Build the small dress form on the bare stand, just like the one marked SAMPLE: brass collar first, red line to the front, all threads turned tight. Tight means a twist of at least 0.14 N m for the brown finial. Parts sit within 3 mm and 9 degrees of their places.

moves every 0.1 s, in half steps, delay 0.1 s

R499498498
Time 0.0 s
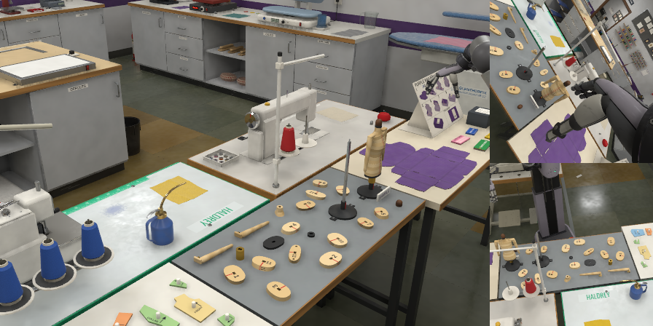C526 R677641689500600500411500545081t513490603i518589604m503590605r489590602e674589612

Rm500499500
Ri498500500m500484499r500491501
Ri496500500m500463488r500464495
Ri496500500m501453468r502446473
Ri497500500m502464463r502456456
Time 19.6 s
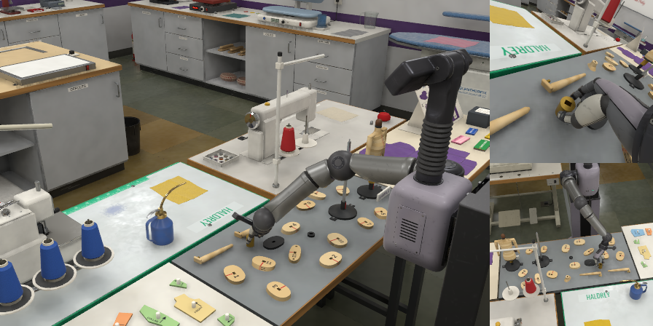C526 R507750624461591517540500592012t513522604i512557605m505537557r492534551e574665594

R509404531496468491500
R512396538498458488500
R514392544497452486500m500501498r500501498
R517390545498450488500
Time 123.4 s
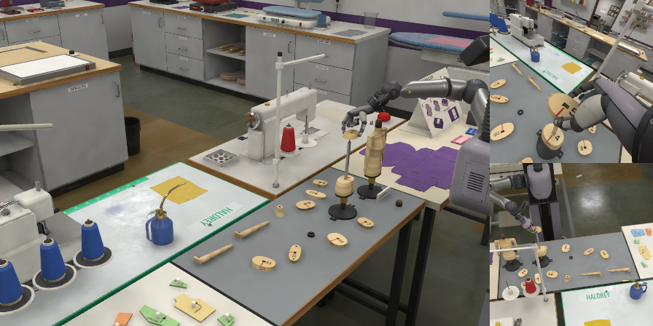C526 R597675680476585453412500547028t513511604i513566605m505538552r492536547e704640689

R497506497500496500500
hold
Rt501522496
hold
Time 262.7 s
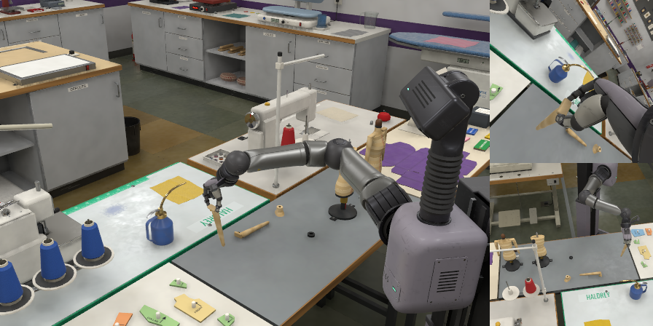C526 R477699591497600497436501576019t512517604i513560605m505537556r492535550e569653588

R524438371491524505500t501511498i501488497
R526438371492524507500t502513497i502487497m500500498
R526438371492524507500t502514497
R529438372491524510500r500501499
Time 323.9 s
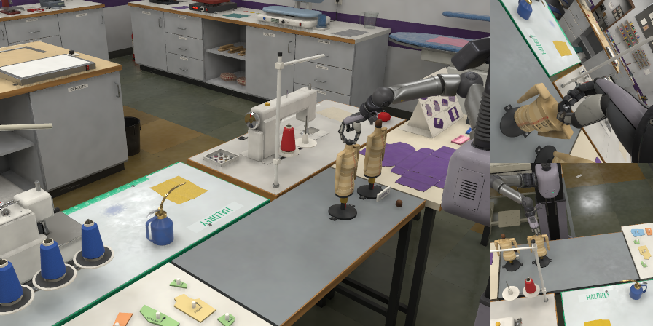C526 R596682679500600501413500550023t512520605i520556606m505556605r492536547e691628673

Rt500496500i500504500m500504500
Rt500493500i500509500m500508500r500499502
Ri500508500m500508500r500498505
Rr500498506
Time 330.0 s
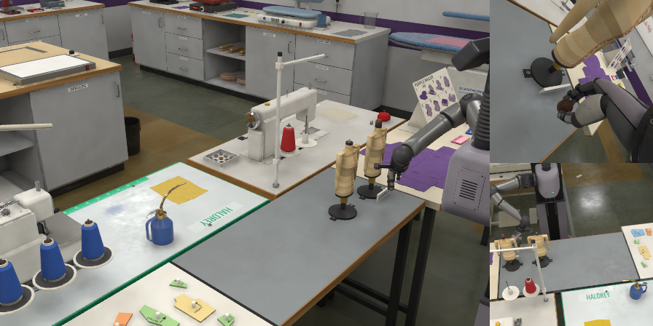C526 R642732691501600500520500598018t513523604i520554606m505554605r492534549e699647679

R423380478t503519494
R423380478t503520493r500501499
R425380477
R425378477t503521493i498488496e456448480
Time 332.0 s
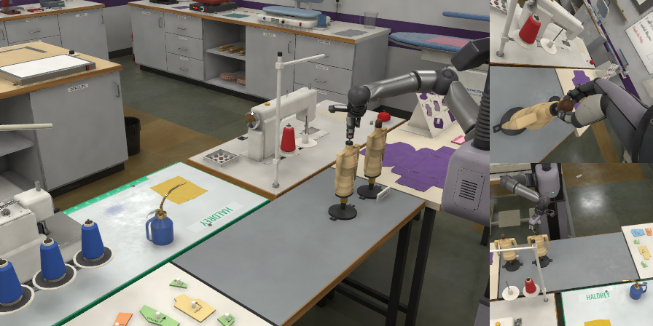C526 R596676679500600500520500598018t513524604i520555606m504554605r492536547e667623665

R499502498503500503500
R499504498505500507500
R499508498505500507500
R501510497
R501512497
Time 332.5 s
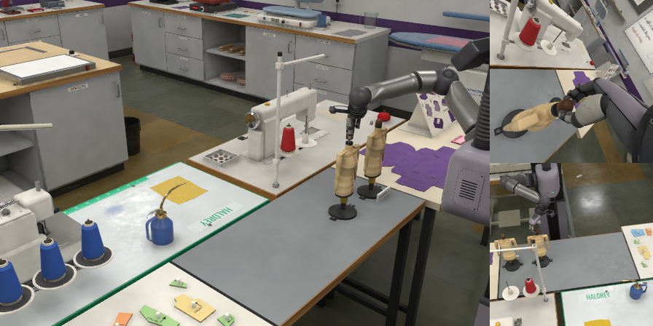C526 R596677680497600502520499598018t513524604i520555606m504554605r492536547e667623666

R499514498
R499514498
hold
hold
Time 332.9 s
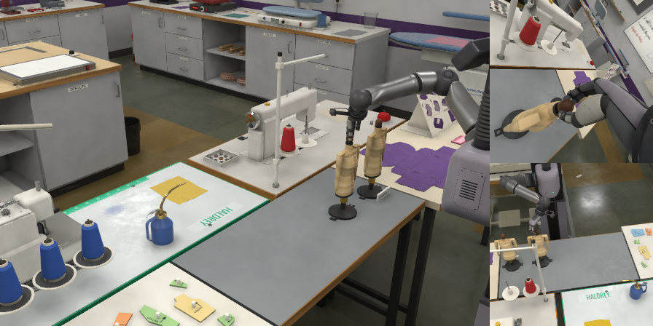C526 R596678680497600502520499598018t512524604i520554606m504554605r492536547e667623666

R499500498
hold
hold
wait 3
R497500499499514496500t503522492i498486495m500490496
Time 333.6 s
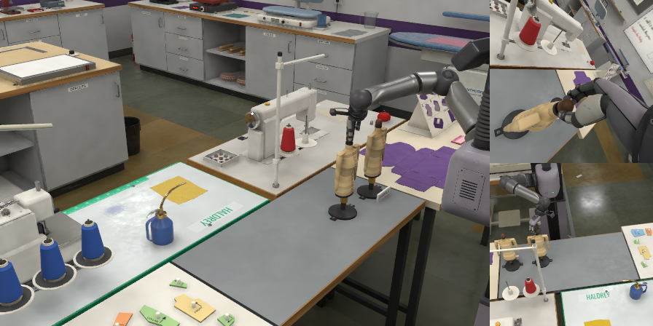C526 R596678680497600502520499598018t512524604i520554606m504554605r492536547e667623666

R497500499495532493500t503523492
R497500499495560493500t503524491
R497502497497582497500i498486495e432490455
R499502496499598498500e422480435
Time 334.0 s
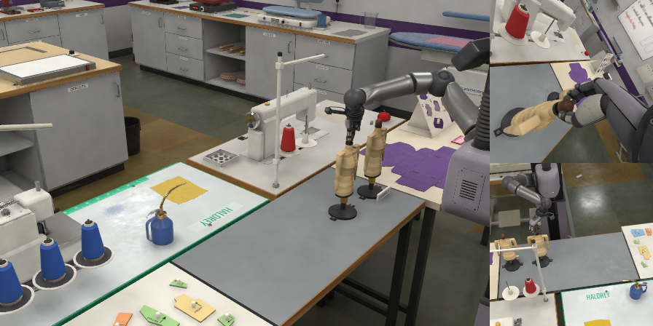C526 R596679680500600500544500590017t511524604i520554605m504554605r492536547e661624663

R499500496500604500500e419480426
R499500498500608500500e421496431
R499500498500604500500t504518494i498489497m500492497
R499500496503584501500t501506499i499496499m500497499
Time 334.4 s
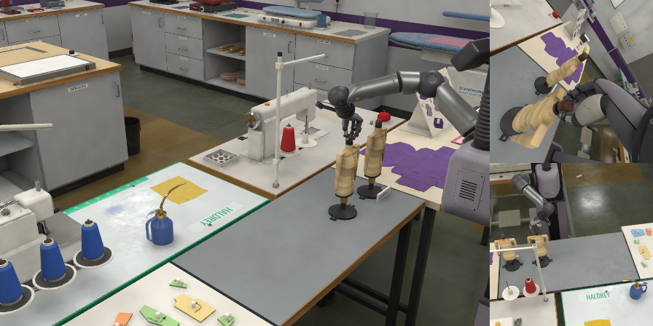C526 R596679680500600500582500558017t511524604i520554605m505554605r492536547e651621655

Rt500499500i500501500m500501500
R499500496500492500500t500498500i500502500m500502500e499490492
R499500498500438500500t500497500i500503500m500503500
R499498498500396500500t500496500i500504500m500504500
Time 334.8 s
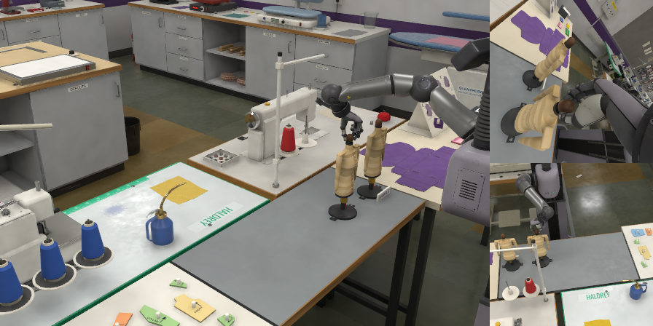C526 R596679680500600500592500539022t511522604i521556606m505556605r492536547e645624651

R501496497500378500500t501493500i500507500m500508500r500499504
R501496497500370500500t502495500r500498505
R502496495502368499500m501503500r500498506
R500498496502366499500r500499505
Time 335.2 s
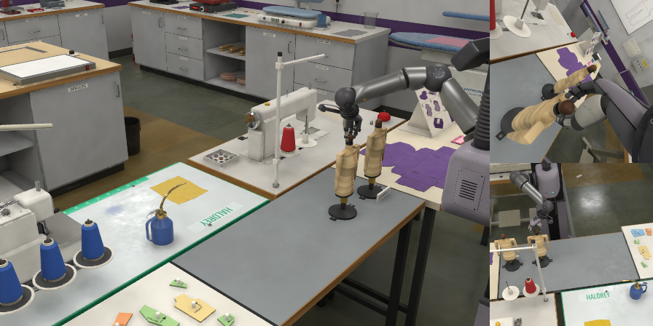C526 R596679680500600500551500586035t512516604i521563606m505564605r492534551e655616653

R500498496500366500500
R500498496500368500500r500500502
R500498496500368500500
R500498496501368502500
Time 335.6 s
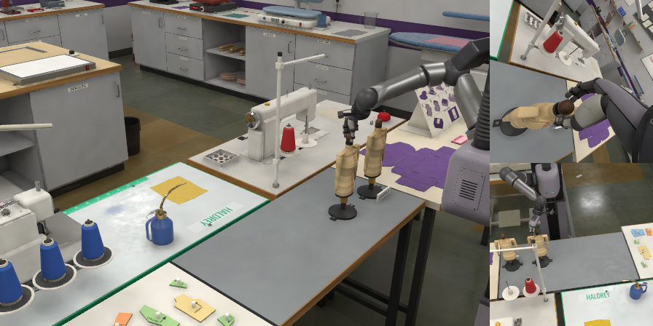C526 R596679680500600500481501598035t512515604i520563606m506563605r492534555e672613659

R501498497501370502500t500504500i499494499m500496500
R501496497503386501500t500505500m500495500
R500496500503408501500i500494500
R499498498503434501500t500504500i500496500m500495500
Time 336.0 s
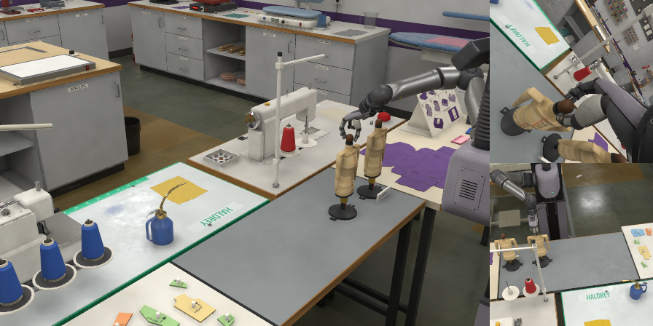C526 R596679680500600500420500560026t512519604i520558605m506559605r492534555e689621669

R499498498501460502500t500504500i500496500m500495500
R499498498501488502500t500504500i500495500m500495500
R499500498500518500500t500499500m499500500
R501500497499558498500t501508498i499497499m500496498
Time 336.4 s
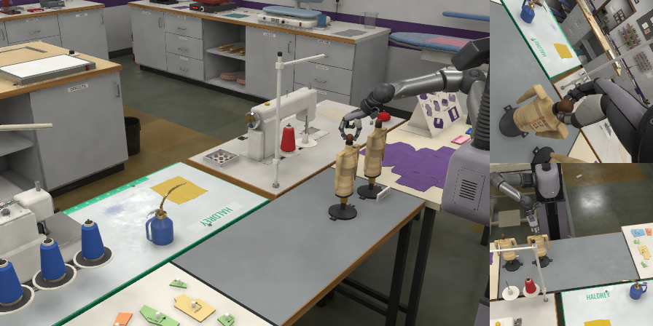C526 R596679680500600500413500549021t513521605i520555606m505555606r492534555e691623670

R500500496499594498500t502518494i498493497m500492496r500500498
R500498496500618500500t502522493i498491497m500490496
R499498498503630501500t502517495i499491497m499492497r500500497
R499498498503636501500t502518494i499490497m499490497
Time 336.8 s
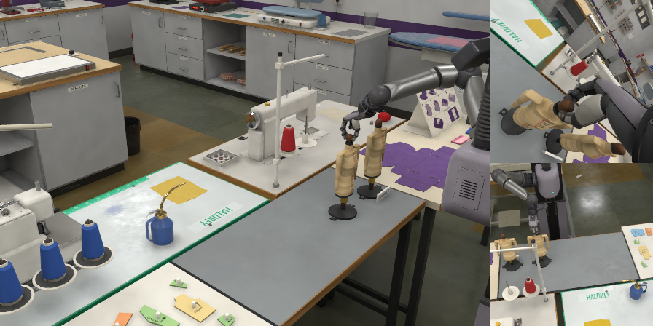C526 R596679680501600499443501582018t512524604i520555605m505555605r492534553e685618666

R499498498503638501500t503521493i498489497m499489496r500500498
R499498498503638501500t503522492i498489496m500490496r500500498
R499498498502638499500t503524491i498487496m500488495r500500498
R499498496502636499500r500500498
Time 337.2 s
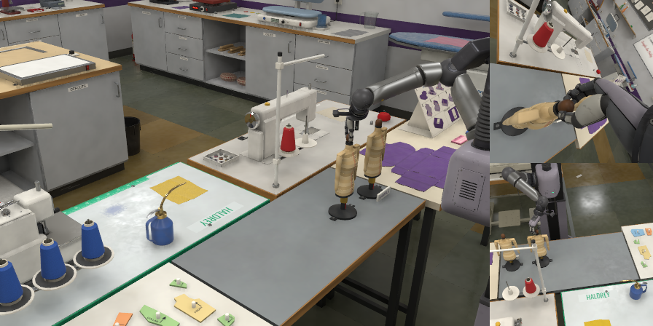C526 R596679680500600499514501599018t512523604i520554605m505554605r492534551e668613658

R499498496502636499500
R499498496500636500500i498489496r500501498
R499498496500630500500t504519494i498492497m500491497
R499498496500602500500t502506499i499497499m500497499r500500501
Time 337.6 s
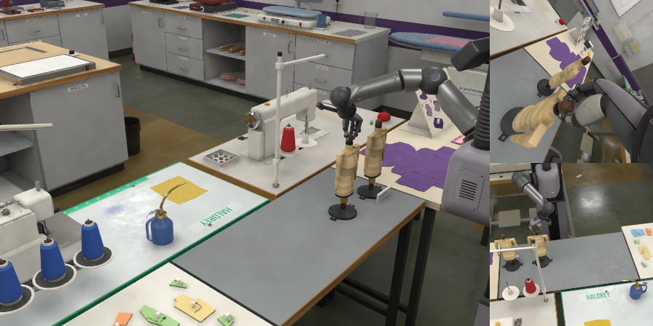C526 R596679680500600500578500563017t511524604i521553605m505554605r492534549e652618652

Rt500499500i500501500m500501500
R499498496500496500500t500498500i500502500m500502500r500499501
R500500496500438500500t500497500i500503500m500502500
R500498496500398500500t501495500i500503500m500503500e559444503
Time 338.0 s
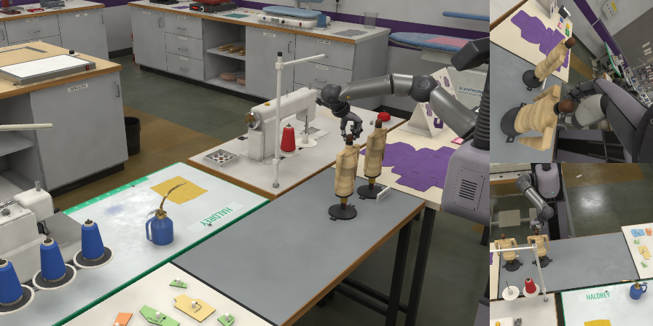C526 R596679680500600500592500539022t511522604i521556605m505557605r492534550e645624651

R501498497501378502500t501494500i500507500m500507499r500500503
R501498497502370499500m500507499r500500504
R503498497502366499500t501497500m500504500r500500504
R502498495502366499500r500500503
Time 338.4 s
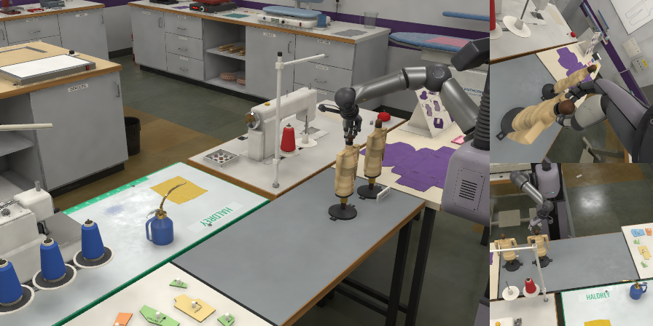C526 R596679680500600500543500591035t512516604i521563605m505564605r492534553e659614654

R500498496500366500500i499500500r500500502
R500498496500368500500m500499500
R500498496500368500500
R500498496500368500500
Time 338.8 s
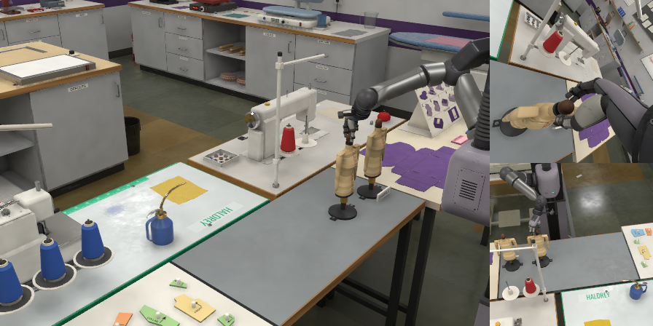C526 R596679680500600500481500598035t512515604i520563605m505564605r492533555e671613659

R500496496501370502500t500504500i500496500m500496500
R501496497501386502500t500505500i500495500m500495500
R500496500503408501500m500495500
R500498500503434501500t500504500i500495500m500495500
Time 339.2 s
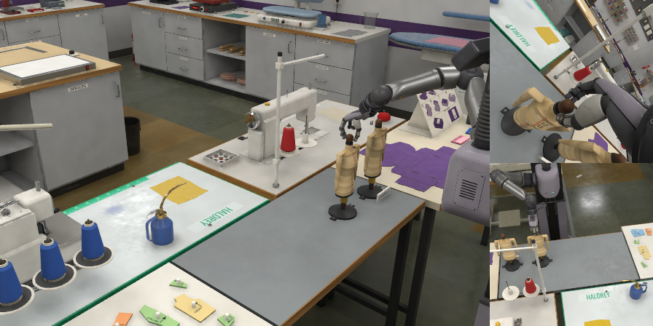C526 R596679680500600499424501565028t512519604i520559605m505559605r492534555e687619667

R498498501503460501500t500503500i500495500m500495500
R499498498501488502500t500503500i500495500m500495500
R499498498500516500500t500504500i501500500m500495500
R500500496500558500500t501505499i500498499m500498499
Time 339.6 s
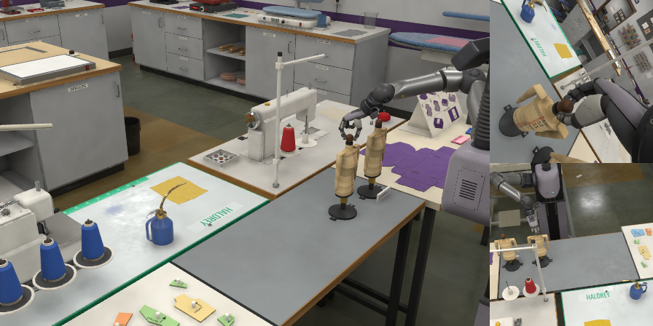C526 R596679680500600500413500549021t512521605i520555606m505554606r492534555e691623670

R500500496499594498500t501514496i499493498m500494497r500501498
R499500496500620500500t503521493i498488496m500491495r500500497
R499498496501632502500t503522492i498487496m500489495
R499498498503636501500t504522492m500488495r500500498
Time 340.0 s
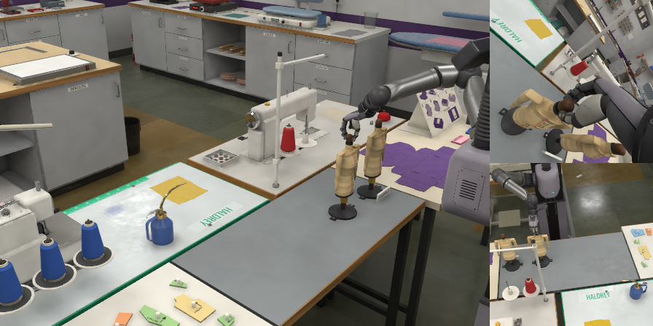C526 R596679680501600499443501582018t511524604i520554605m505554605r492534553e685617666

R499498496503638501500r500500498
R499498496502638499500m499489495r500500498
R499498496502638499500r500500498
R497498497502638499500
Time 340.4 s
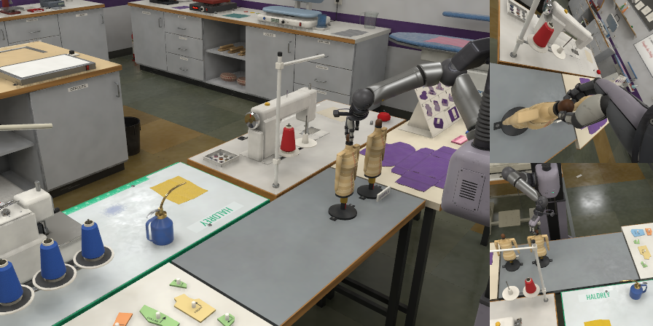C526 R596679680500600499514501599018t511524604i520554605m505554605r492534550e668612657

R499498496502638499500r500500498
R499498496500638500500
R499498496500630500500
R499498496500596500500t506522491r500501499
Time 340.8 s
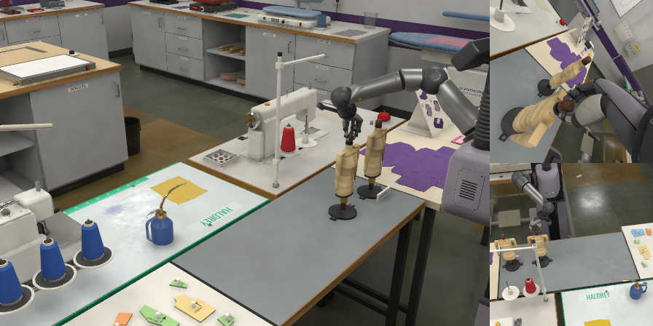C526 R596679680499600500583500556017t511524604i520554605m505554605r492534548e649620652

hold
hold
hold
Rt504522492r500501499
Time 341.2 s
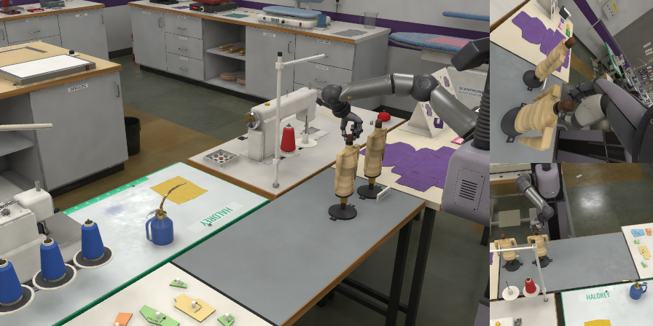C526 R596679680500600500593500536017t513524604i520554605m505554605r492535548e645623651

R499498498500502500500
hold
hold
R499498498500508500500t503516495i498490497m500492497
Rt501506499i499497499m500497499
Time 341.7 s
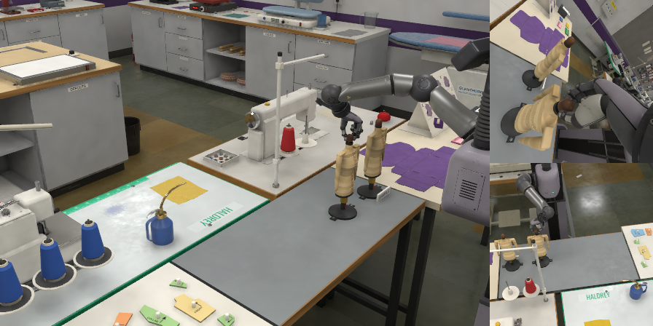C526 R596679680500600500594500535017t512524604i520554605m505554605r492536547e645624651

R497498499500474500500t500499500i500501500m500501500
R497498499500430500500t500498500i500502500m500502500
R499498498500394500500t501497500i500503500m500503500
R501498497500378500500t501496500i500504500m500503500e574440511
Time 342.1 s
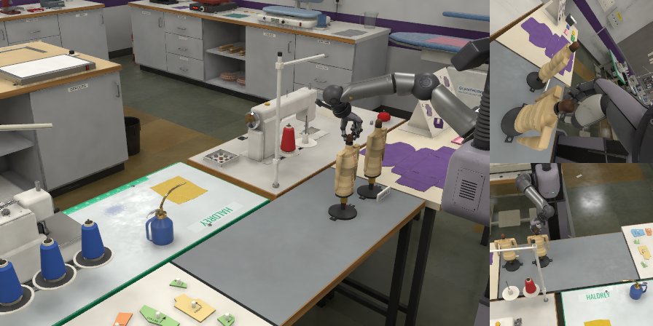C526 R596679680500600500582500557023t512522604i520557605m504557605r492536547e649620652

R501498497500370500500t500494500i500506500m500506500r500499504
R502496495500368500500
R502496495500368500500m501503500r500500505
R500496496502368499500m501501500r500499505
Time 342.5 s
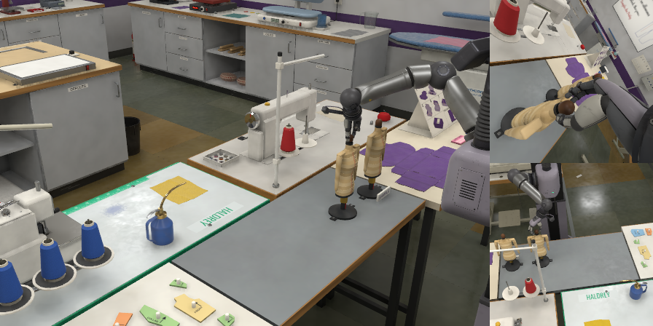C526 R596679680500600500534500594033t512516604i520562605m505563605r492535550e659614654

R500498496502368499500t500499501
R500498496502368499500r500499503
R500498496500368500500
R501498497501370502500t501505500i500496500m500496500
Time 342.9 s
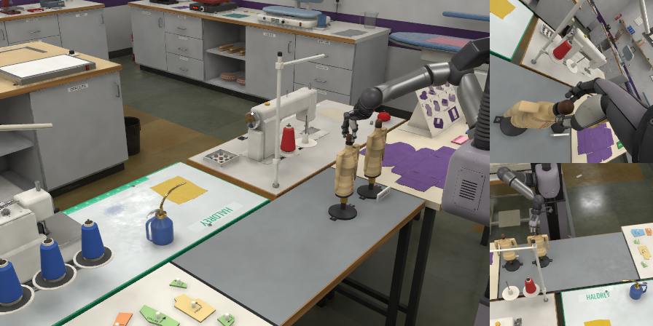C526 R596679680501600500464501593035t512515605i520563605m505563605r492534555e676613661

R501498497501386502500t501506500i500495500m500495500
R500498500503406501500t500506500i500495500m500495500
R500498500503434501500t500505500i499495500m500495500
R497498499501460502500t500505500i500495500m500495500
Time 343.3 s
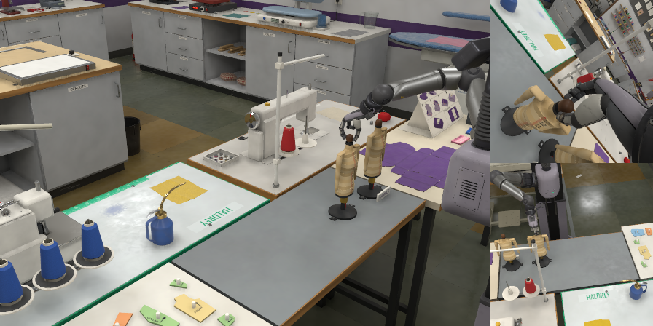C526 R596679680500600500417500556025t513521605i520558605m505558605r492534555e689621669

R499498498501488502500t500500499i500495500m500495500
R499498498500516500500t500502500i500499500m500499500
R499500498499558498500t500512497i499496499m500496498r500500499
R500498496499594498500t501522493i498492497m499492496r500500497
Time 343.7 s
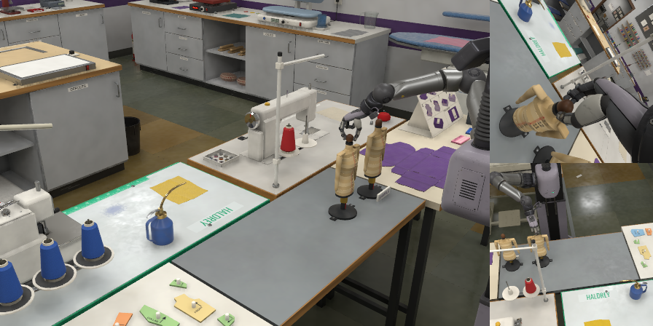C526 R596679680500600500416500555021t513522605i520555606m506555606r492534555e690622669

R499498496500620500500t503527490i498488496m499488495
R499498498503630501500t504524491
R497498499503636501500t504524491i498487496m500487495r500500498
R499498498503638501500r500500498
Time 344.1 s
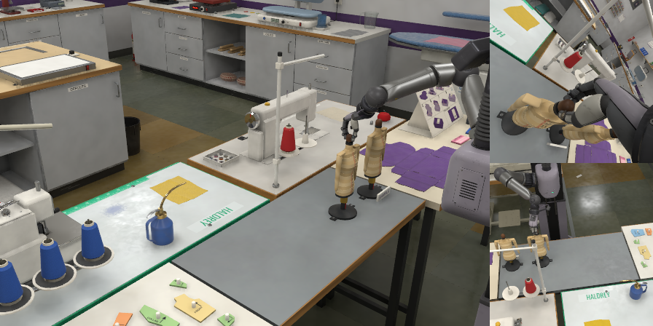C526 R596679680500600499468501595018t512524604i520554605m505554605r492534552e677613661

R499498498503638501500m500488495r500500498
R499498498502638499500
R499498496502638499500t504525490r500500498
R499498496500638500500
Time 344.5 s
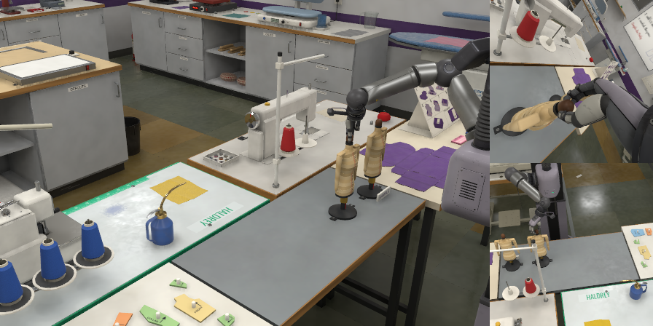C526 R596679680500600500541500591018t512524604i520554605m505554605r492534550e659614654

R499498496500636500500
R499498496500630500500t503519493i499491497m500491496
R499498496500602500500t501507499i499497499m500497499
R499498496500562500500t500499500i500501500m500501500r500500501
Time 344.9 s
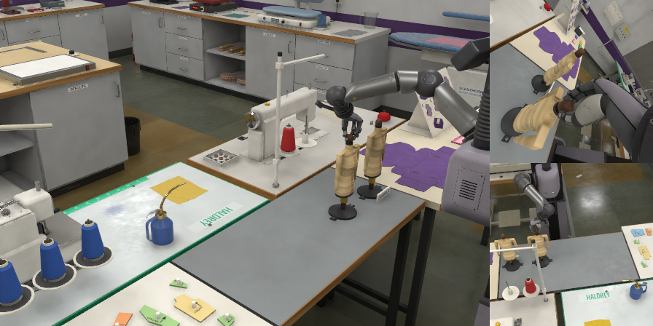C526 R596679680500600500587500549018t511524604i520554605m505555605r492534549e649620651

R499498498500498500500t500497500i499502500m500501500
R499498498500440500500t501496500i500503500m500502500
R501498497500398500500t501496500i500504500m500503500
R500498496500376500500t501494500i500507500m500507499r500500503e576440510
